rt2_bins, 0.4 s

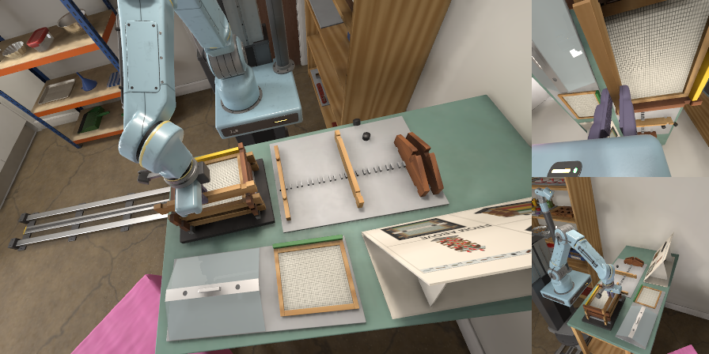R 550 -71 176, 0 1 -100, -100 -6 0, 11. Base. Camera 821 139 650, -51 -11 -86, 11 98 -19

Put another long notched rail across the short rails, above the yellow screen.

0 128 128 115 128 129 128 254 128 128 128
